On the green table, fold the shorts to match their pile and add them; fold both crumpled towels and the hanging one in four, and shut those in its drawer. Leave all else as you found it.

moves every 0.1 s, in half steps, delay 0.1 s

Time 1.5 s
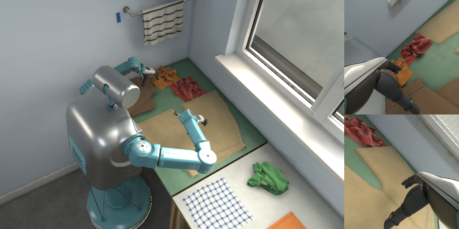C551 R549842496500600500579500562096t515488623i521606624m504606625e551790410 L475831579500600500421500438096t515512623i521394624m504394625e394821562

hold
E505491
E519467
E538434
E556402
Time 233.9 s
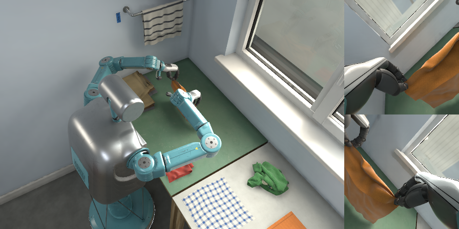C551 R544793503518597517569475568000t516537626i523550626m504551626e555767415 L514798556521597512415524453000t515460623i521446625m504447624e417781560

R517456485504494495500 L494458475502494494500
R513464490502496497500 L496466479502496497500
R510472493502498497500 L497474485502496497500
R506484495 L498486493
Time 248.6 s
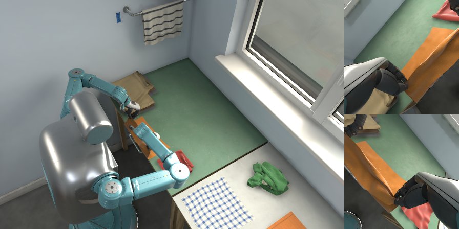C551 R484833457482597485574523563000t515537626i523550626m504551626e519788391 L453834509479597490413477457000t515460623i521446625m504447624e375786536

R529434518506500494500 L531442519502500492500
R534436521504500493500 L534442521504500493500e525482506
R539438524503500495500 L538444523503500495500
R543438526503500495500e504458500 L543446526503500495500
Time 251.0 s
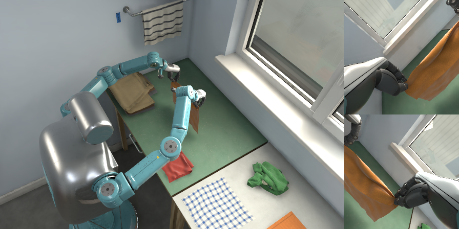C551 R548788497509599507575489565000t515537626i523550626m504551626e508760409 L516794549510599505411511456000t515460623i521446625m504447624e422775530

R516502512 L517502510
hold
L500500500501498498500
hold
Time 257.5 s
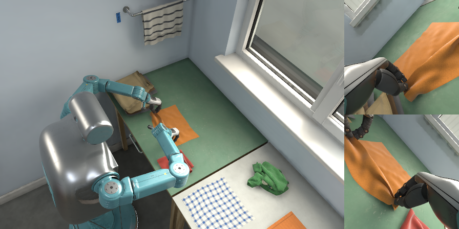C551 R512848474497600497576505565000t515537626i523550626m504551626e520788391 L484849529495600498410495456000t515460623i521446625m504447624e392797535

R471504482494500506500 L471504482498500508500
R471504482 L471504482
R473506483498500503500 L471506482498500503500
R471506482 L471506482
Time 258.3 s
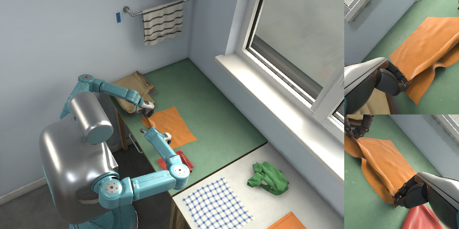C551 R500851467492599494576510565000t515537626i523550626m504551626e520790389 L472851522491600496411490456000t515460623i521446625m504447624e384796535

R486504492 L485504491
R493504496
hold
L500500500
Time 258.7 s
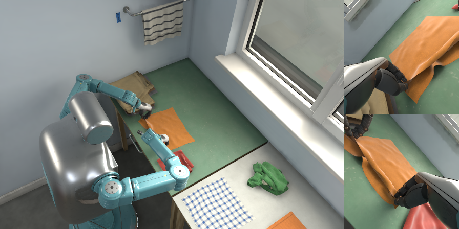C551 R497852465492599494576510565000t515537626i523550626m504551626e520791389 L470852520491599496411490456000t515460623i521446625m504447624e383796535

hold
hold
R500502500502500497500 L498502499502500497500
R500506500504500493500e500498500 L498506499504500493500
R498508499507500493500 L497508498502500492500
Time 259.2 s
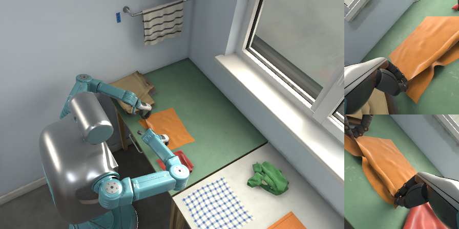C551 R497852465494600494576508565000t515537626i523550626m504551626e520791389 L470852520493600496411492456000t515460623i521446625m504447624e381796535

R499506502507500493500 L497508498502500492500
R500508500506500494500 L497508498505500491500
R502508501506500494500 L498508499505500491500
hold
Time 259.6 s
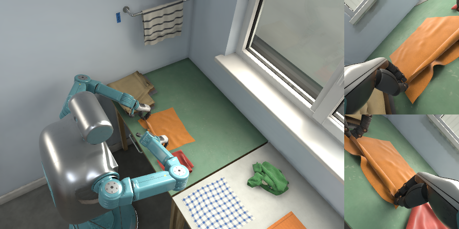C551 R497853465499600499576502565000t515537626i523550625m504550626e519792389 L469853520499600500410499456000t515460623i521446625m504447624e379797534

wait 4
L502502501
hold
hold
hold
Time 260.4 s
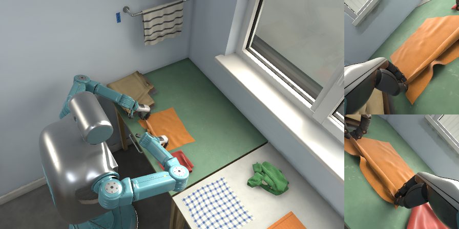C551 R498853466500600500576500565000t515537626i523550625m504550626e519792389 L469854520500600500410500456000t515460623i521446625m504447624e379797534

Rt501514495i497493497m500498498 Lt500498500i500501500m500497501
Rt500496499i499510501m500512500 Lt500512502i501488502m500485503
Rt500477500i499530502m500532502 Lt500527502i501474502m500477502
Rt502474500i500535500m500534500 Lt500532501i500470501m500475501
Rt501472499i499529499m500526499 Lt500528499i500474498m500480499
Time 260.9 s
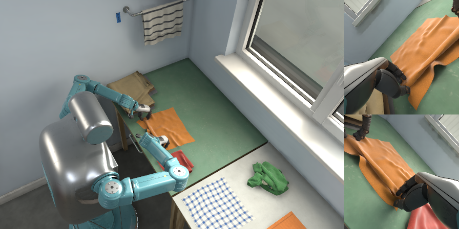C551 R498854465500600500576500565039t515521626i522573627m504575627e519792389 L469854520500600500410500456041t515481625i521424627m504426626e379797534

R500504500t500485499i498518497m501516498 Li499482497m500484498
Rt499493499i499506499m501509498 Lt500504499i500491498m500488499
Ri500500499 Li500501500m500491499
Ri501497500 Lt500497500i500505501m500497500
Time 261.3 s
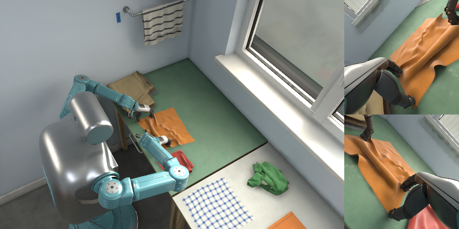C551 R498854465500600500576500565068t515507624i521589625m505591624e519793389 L469854520500600500410500456071t515495624i521408624m504410624e379797534

Rm500497501 Lt500495500i500506501m500502500
Rm499495501 Lt500492501i500506501m500505501
Lm500505501
Rt500501500 Lt500496500m500504500
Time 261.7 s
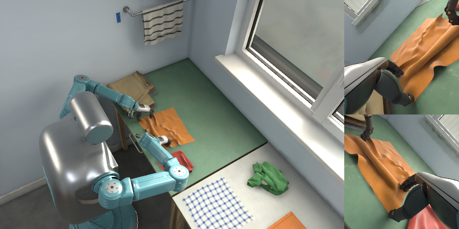C551 R498854465500600500576500565066t515506624i521586625m504588625e519793389 L469854520500600500410500456059t515488625i521416626m504413625e379797534

Rm500498500 Lm500503500
Rm500498501
R500500500 Li500501500m500502501
L500500500
R500500500
Lm500502500
Li500501500
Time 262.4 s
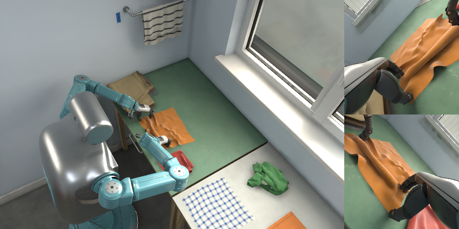C551 R498854465500600500576500565064t515507624i521586625m504586626e519793389 L470854520500600500410500456054t515486624i521418626m504417625e379797534

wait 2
R502486501t500502500i500498500 L502486501
R503472502t501506500i500495500m500498499 L503472502t500502500
R509464505t500502500i500497500m500498499 L510464503i500499500
R516468508t500504500i500496500 L516468505t500503500
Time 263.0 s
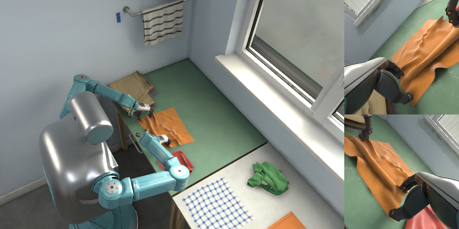C551 R498850466500600500576500565059t515510624i521583625m504585625e520790389 L470850520500600500410500456054t515487624i521418626m504417625e379795535

R534476514498502499500t500500501i500500501m500499500 L532474513
R552482522500506500500t500499500e503480502 L547482519
R565488528500508500500t500499500i500501500e502482504 L559488526e551502501
R571490529501508498500e500488504 L566492531e557502499
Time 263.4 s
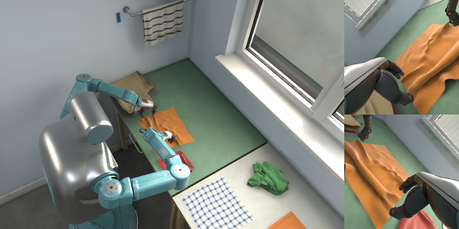C551 R506845469500600500578500563058t515511625i521583626m504583625e521786389 L478845523500600500410500456057t515489624i521417626m504418625e387796535

R569494528501508498500e499494506 L567494529e557504495
R566498526500508500500e497496510 L566498526
R563504527500508500500e494500513 L567504529501498498500
R563510527501508498500e492504516 L568510530
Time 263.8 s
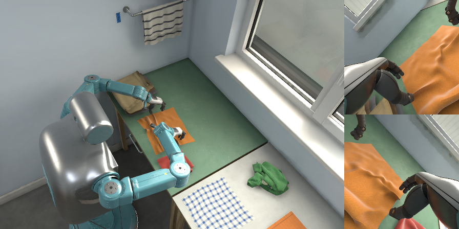C551 R521844476500600499581501558058t515511624i521583625m504583625e520785391 L492844530499600500410499456057t515489624i521417626m504418625e400797534

R560514525501508498500e490508520 L564514530501496498500
R554518523500508500500e488510520 L559518526
R541524518e488512516 L543524522
R525530513503502499500 L528530515
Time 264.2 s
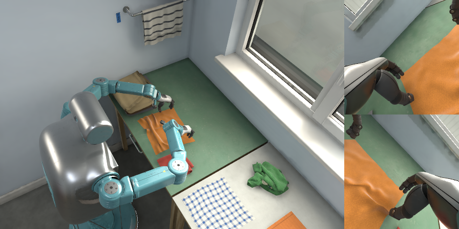C551 R533848481499600499584501554058t515511624i521583625m504583625e517787396 L505848536500600500411500454057t515489624i521417626m504418625e411798530

R515532507 L515534509
R509532505 L507532504
R503520502 L503520502
R500508500
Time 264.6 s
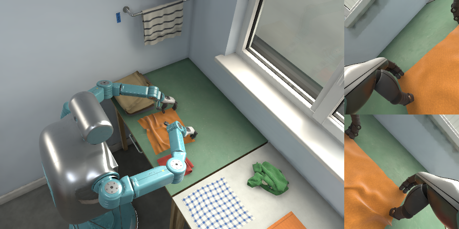C551 R536854483500600500585500553058t515510624i521583625m504583625e516791397 L508854538500600500411500454057t515489624i521417626m504418625e413801528

Lm500499500
hold
hold
R505502503 L502504504m500498500
R510502506m500500501 L506504506499498502500
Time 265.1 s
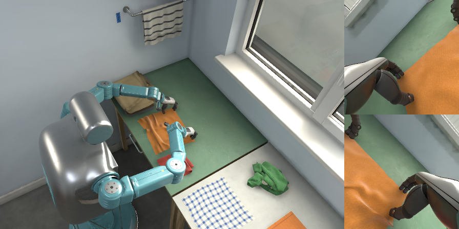C551 R536854483500600500585500553058t515510624i521583625m504583625e516791397 L508854538501600500411501454057t515489624i521417626m504418625e413801528

R518504513 L513502510i501500499
R523504516t500501500 L518502513
R526504518500498500500 L519502514500498500500
R526504518 L518502513500496500500i500499500
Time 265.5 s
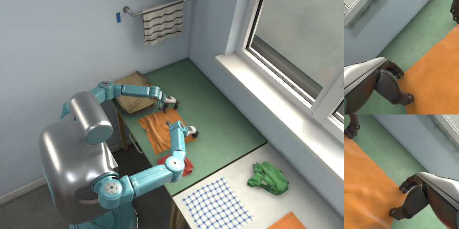C551 R540854485500600500585500553057t515510624i521583625m504581625e514791400 L511854540500600500412500453057t515490624i522418625m504417625e417801527

R526504518500498500500 L517502515
R527504517m500502500 L518502516500498500500
R527504517m500503500 L518502516500498500500m499499501
R526504518500498500500 L519502514500498500500
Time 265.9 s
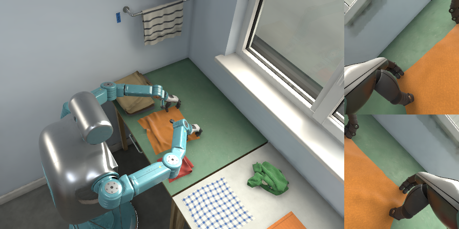C551 R545854489500600500584500554057t515510624i521583625m504582625e510791405 L514854543500600500413500451057t515490624i522417625m504417625e421800525

R528502519t501502500 L519502514500498500500
R526502518m501502501 L518504513500498500500
R521502515 L513504513m500498501
R514504511 L509504508499498502500
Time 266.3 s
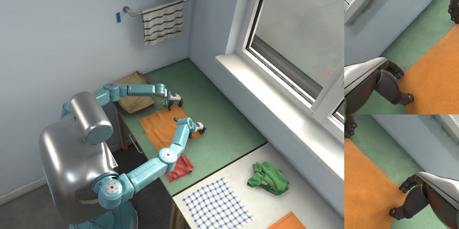C551 R550854493500600500583500555057t515511624i521583625m504583625e503791413 L518854546500600500413500450057t515490624i522417625m503418625e425800523

R509504505
L503504502
Rt499500500m499502500 L502504501500500500500m501497500
hold
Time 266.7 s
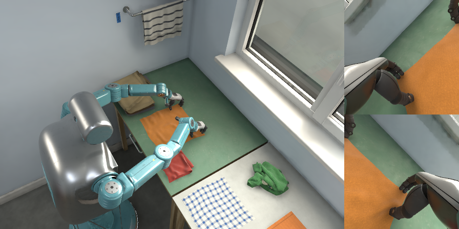C551 R552854494500600500583500555057t516511624i521583625m505583625e501791415 L519854547500600500414500449057t515490624i522417625m504418625e426799522

hold
Lm500498501
Lm500498501
R500500500t500495499i500504500m500505500 L500498500t500503500i500497501m500494501
R498490499 L498490499m500493500
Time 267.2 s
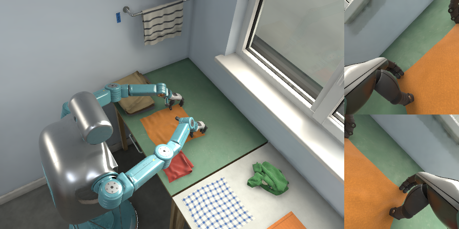C551 R551854494500600500583500555059t515511624i521584625m504585625e501791415 L519854547500600500414500449059t515490624i522416625m504416626e426799523

R495478497t500494500m500505500 L492480498t500503500m500494500
R484472492t500498500m500501500 L482472491m500499500
R471474487t500500501m500499500e539480463 L471474487500498500500m500502500
R459480482500502500500m500498500 L460480481500496500500m500503500
